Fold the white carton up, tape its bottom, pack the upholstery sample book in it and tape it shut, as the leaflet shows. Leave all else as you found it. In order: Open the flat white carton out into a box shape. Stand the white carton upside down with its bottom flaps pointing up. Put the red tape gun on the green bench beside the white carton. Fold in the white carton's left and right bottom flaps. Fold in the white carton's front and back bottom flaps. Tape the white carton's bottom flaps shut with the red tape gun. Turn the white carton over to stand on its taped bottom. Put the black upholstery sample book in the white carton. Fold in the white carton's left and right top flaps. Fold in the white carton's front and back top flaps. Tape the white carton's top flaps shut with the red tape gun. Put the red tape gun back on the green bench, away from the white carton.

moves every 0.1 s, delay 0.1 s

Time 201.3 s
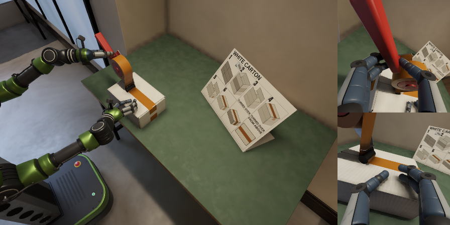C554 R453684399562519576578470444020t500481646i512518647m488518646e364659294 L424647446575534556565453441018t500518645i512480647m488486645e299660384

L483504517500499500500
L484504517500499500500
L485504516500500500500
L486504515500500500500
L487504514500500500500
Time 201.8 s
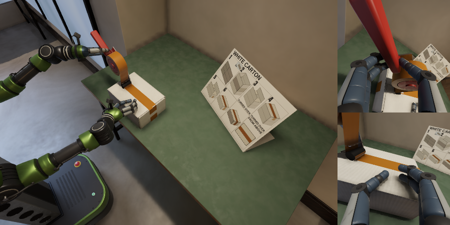C554 R453684399562519576578470444020t500481646i512518647m488518646e364659294 L417648453576533555564449443018t500518645i512480647m488486645e297660382

L488504512500500500500
L488504512500500500500
L488504512500500500500i500528486
L488504512500499500500
L490503510
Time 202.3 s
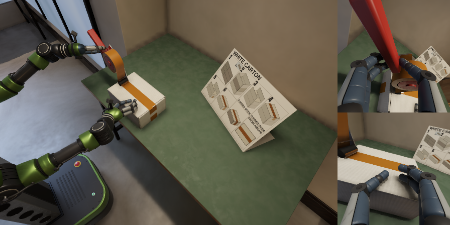C554 R453684399562519576578470444020t500481646i512518647m488518646e364659294 L411649459577533555563446444018t500518645i512480647m488486645e297660380

L493502507501500500500
L496501505501500500500
L497501503500500500500
L497501503498500497500t500481493m500510497
Rt500500499 L497501503494501492500
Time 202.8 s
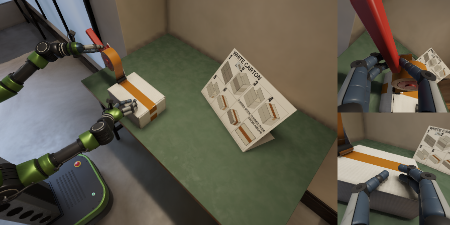C554 R453684399562519576578470444020t500481646i512518647m488518646e364660294 L409650461578532554562444445018t500518645i512480647m488486646e297660380

L497501503491502488500
L497501504489502486500
L496500505488502486500
Rt500499501 L495501505488502485500
L491502508488501485500t500479491i500524488
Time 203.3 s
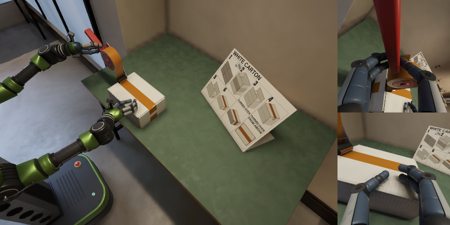C554 R453684399562519576578470445020t500481645i512518647m488518646e364660294 L407650463585524546546423455016t500519646i512484645m488486646e297660379

L488504512488501486500
L484506515488500486500t500478491i500521490m500511496
L484507516488500486500
L484510516488500487500
L485514516489500489500i500519492m500514495
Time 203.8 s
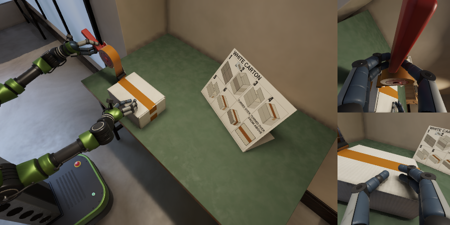C554 R453684399562519576578470445020t500481645i512518647m488518646e364660294 L402653469589515542530410468016t500519646i512487644m488484646e298660379

L485518514490500490500
L486521513491500491500
L487522513492500491500
L487522513492500491500
Rt500499501 L490517510494499493500
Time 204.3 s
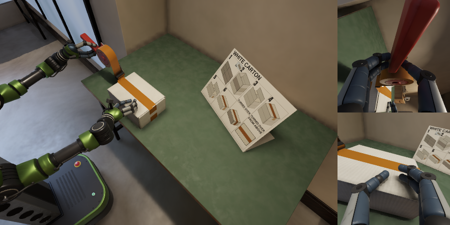C554 R453684399562519576578470445020t500481645i512518647m488518646e364659294 L395662476591507540516403482016t500519646i512487644m488484646e300660382

hold
L498502501498500498500i500517492m500515494
Rt500498500
hold
L501499498
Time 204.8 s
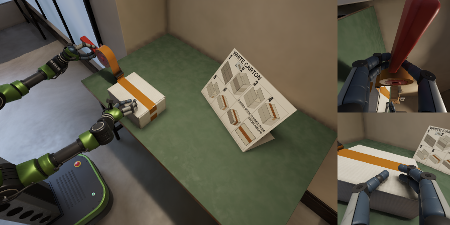C554 R453684399562519576578470445020t500481646i512518647m488518646e364659294 L393665477591506540513402485016t500519646i512487644m488484646e301660383

L502506498498504499500
L503516498496511498500
L505519497495513498500
L507515494496510498500t500478490i500516493
L508508491496506496500
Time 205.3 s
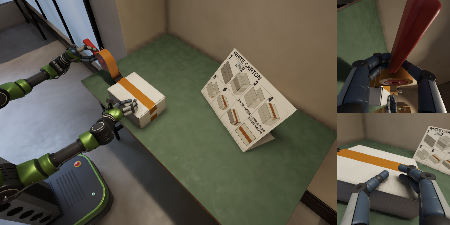C554 R453684399562519576578470445020t500481645i512518647m488518646e364659294 L395671476596506529510401488016t500519646i512487644m488484646e303660388

L507502491495502493500
L506498492492501490500
Rt500498501 L505497494490500488500
L504497496491500489500i500515494m500517494
hold
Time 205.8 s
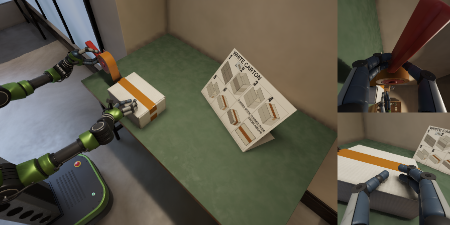C554 R453684399562519576578470445020t500481645i512518647m488518646e364660294 L397671474596496527497400497017t500519646i512488643m488482646e304660389

Li500513495
hold
hold
L501492497
L501487497t500477489i500512496m500519494
L502493497
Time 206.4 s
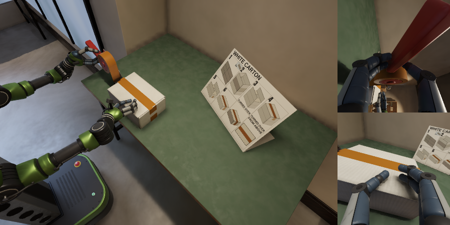C554 R453684399562519576578470445020t500481646i512518647m488518646e364659294 L397669474596495527496400498017t500519646i512488643m488482646e304660389

L502504498
L502513498
Rt500496501 L501516498
L501517498
L502514497499501499500t500476489i500512497
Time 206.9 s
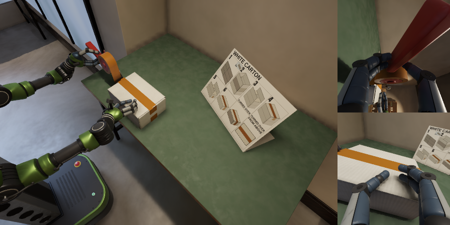C554 R453684399562519576578470445019t500482645i512518647m488518646e364659294 L397674473596495527495400498017t500519646i512488643m488482646e305660390

L506503494504501504500
L509489491509500509500
Rt500495501 L511480488513500513500
L512476487514500515500
L511476487514500515500
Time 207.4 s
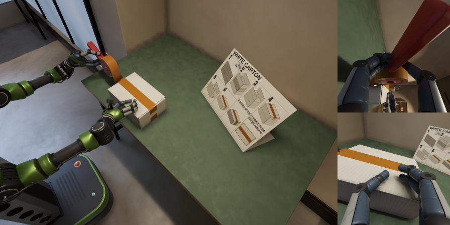C554 R453684399562519576578470445020t500481646i512518647m488518646e364659294 L401671470596506527510402484017t500519646i512487644m488481646e303660387

L511475487514499515500
L511476487514500514500i500512496m500521493
L511476488514500514500
L512478487514500513500
L514480485513500513500
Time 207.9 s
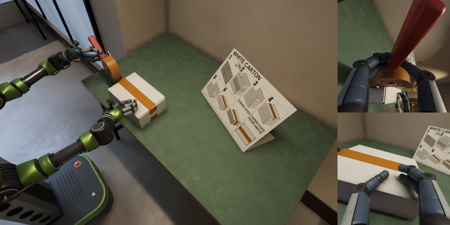C554 R453683399562519576578470445020t500481646i512518647m488518646e364659294 L406662465593522531533413463017t500517645i512486645m488481647e300660383

L515481483513500512500
Rt500496500 L516482482512500511500
L516482482512500511500
L515482485512500511500
Rt500496501 L508480497511500510500i500514495m500522491
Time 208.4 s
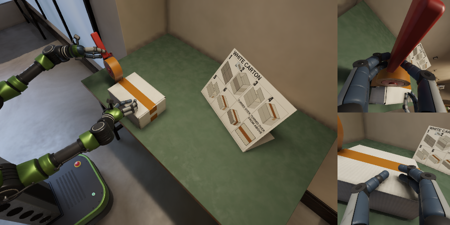C554 R453684399562519576578470445020t500481645i512518647m488518646e364660294 L413655458587533536548429448017t500517645i512486645m488481647e300660383

L501479510510500510500
L498476523510499511500
L500475530511499512500
L504473535513499513500
L506474534513499513500
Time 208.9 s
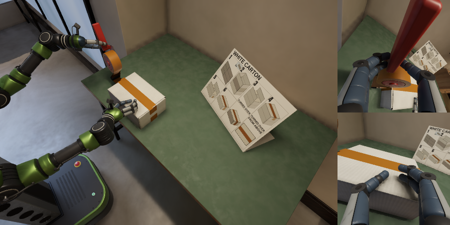C554 R453683399562519576578470445020t500481645i512518647m488518646e364660294 L413646466581540542558447439017t500517645i512485646m488481647e304660388

L504480524510499510500
L502489512
Rt500496502
hold
hold
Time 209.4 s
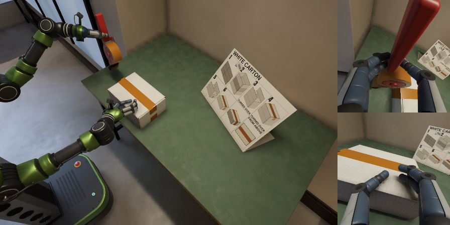C554 R453684399562519576578470445020t500481645i512518647m488518646e364659294 L415641474576544548564461434017t500517645i512485646m488481647e312659398

hold
hold
hold
L500499498
hold
hold
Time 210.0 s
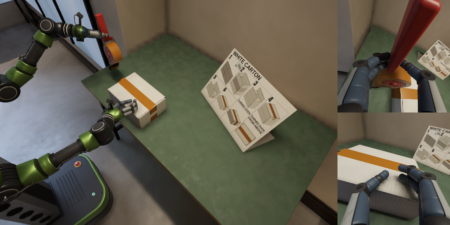C554 R453684399562519576578470445020t500481646i512518647m488518646e364659294 L415641474576544548564461434017t500517645i512485646m488481647e312659398

hold
R498490496t500496500 L490493501500496501500
R497474491498500500500t500495500i500501500m500501500 L480488502500492502500
R495464479497501503500 L472484503500489502500
R493465465496503507500t500500499i500502500m500502500 L469482502500489501500
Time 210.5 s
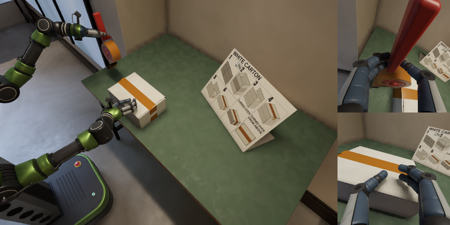C554 R452677396561522576578470445025t500477646i512518647m488519646e362659293 L410638475572545553569462439017t500517645i512485646m488481647e310659396

R491471455495504510500t500502499 L469483502500488501500
R491474451495505511500t500502500i500502500 L470484503500488501500
R491476451495505512500t500501500 L472485504500487500500
R491477451495505512500t500499500m500502500 L473485504500488500500
R491477450495504512500t500499500i500501500 L473484504500488499500
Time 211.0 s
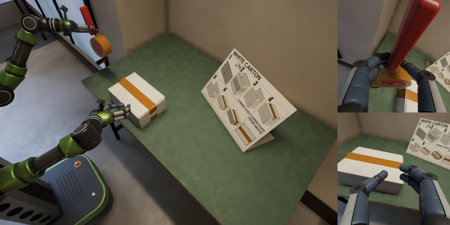C554 R449666375561538570579479442025t500478645i512521647m488520646e351657290 L397632477560546565580463452017t500517645i512485646m488481647e306660391

R491477450494504512500i500502500 L472485503500488499500
R491477450494505512500t500499500 L472485503500487498500t500479490i500513495m500523490
R492476450494505512500t500498500i500502500m500502500 L472485503500487498500
R492476450495505512500 L473485503500488498500
R492478452495504511500t500499500m500501500 L475486503501489498500
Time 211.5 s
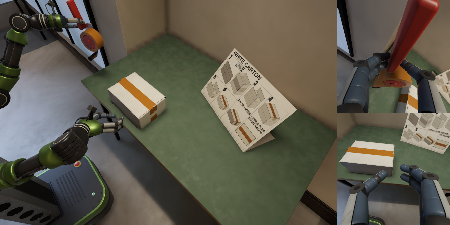C554 R445656354557554562578488438030t500476645i512523647m488523646e348657296 L385625479548545575587462468017t500517645i512485646m488481647e303660387

R494485466496503508500 L482490502501492498500
hold
hold
hold
R500499499
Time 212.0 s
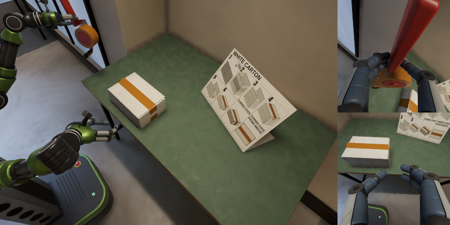C554 R443653345555560558577491437030t500476645i512523647m488523646e350657299 L380623480543544579588461474017t500517645i512485646m488481647e302660386

hold
hold
L498498498
hold
L498498499
hold
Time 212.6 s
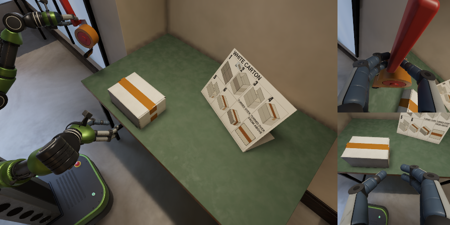C554 R444653345555560558577491437030t500476645i512523647m488523646e350658299 L380623480543544579588461473017t500517645i512485646m488481647e302660385

hold
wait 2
B502497500
B506492500
B511485500
B516479500
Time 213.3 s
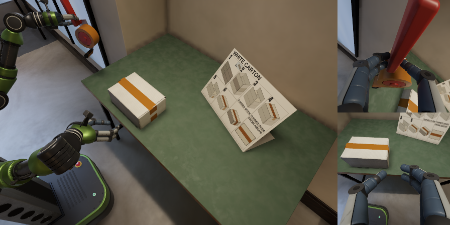C554 R445652345555560558577491437030t500476645i512523647m488523646e352658298 L382623479543544579588461473017t500517645i512485646m488481647e304660385

B520473500
B524468500
B528463500
B531459500
B534455500
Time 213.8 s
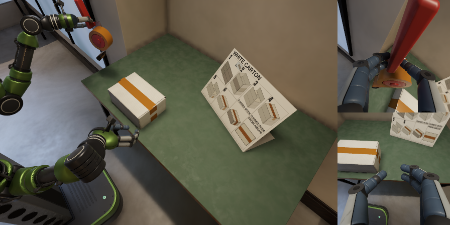C554 R468653339555560558577491437030t500476645i512523647m488523646e375658292 L405623473543544579588461473017t500517645i512485646m488481647e327660379

Li500512496m500523489 B537451500
B540447500
B542445500
B543443500
B544442500
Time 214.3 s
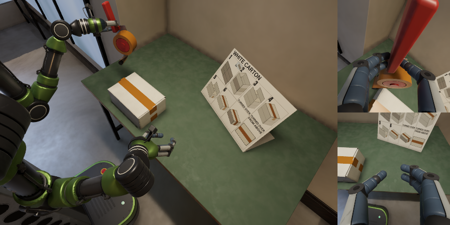C554 R503653330555560558577491437030t500476645i512523647m488523646e409658284 L439623465543544579588461473017t500517645i512485646m488481646e361660370

B544441500
B544441500
B543442500
B543443500
B541445500
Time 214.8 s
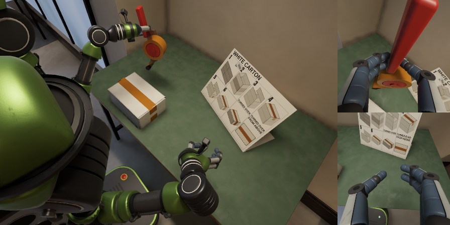C554 R541653320555560558577491437030t500476645i512523647m488523646e447658274 L477623455543544579588461473017t500517645i512485646m488481646e399660361

B539448500
B537452500
L497498499 B534455500
B531459500
B527464500
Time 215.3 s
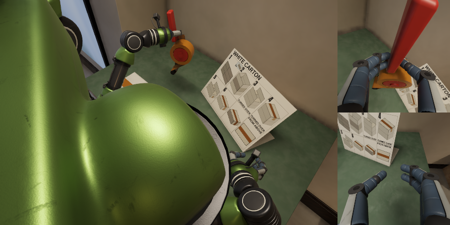C554 R571653313555560558577492437030t500476645i512523647m488523646e478658267 L508623447543544579588461473017t500517645i512485646m488482646e429660353

B523469500
B519474500
B515480500
B511486500
B506493500
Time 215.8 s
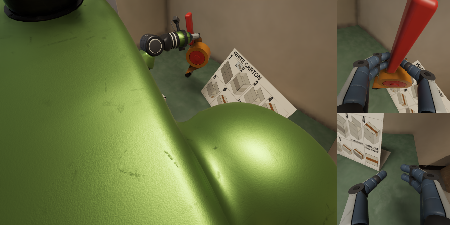C554 R587653309555560558577492437030t500476645i512523647m488523646e493657263 L523623443543544579588461473017t500517645i512485646m488482646e445660349

hold
hold
hold
hold
hold
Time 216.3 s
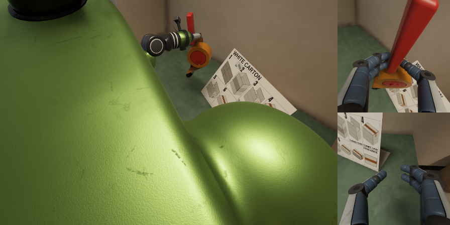C554 R587653309555560558577491437030t500476645i512523647m488523646e494658263 L523623443543544579588461473017t500517645i512485646m488481646e445660349

hold
R499504499e500504500 L499503498e500504500
R498511499e500512500 L498510499e500512500
R498521499e499520500 L498520499e499520499
R499528499e498524500 L499527499e499525498
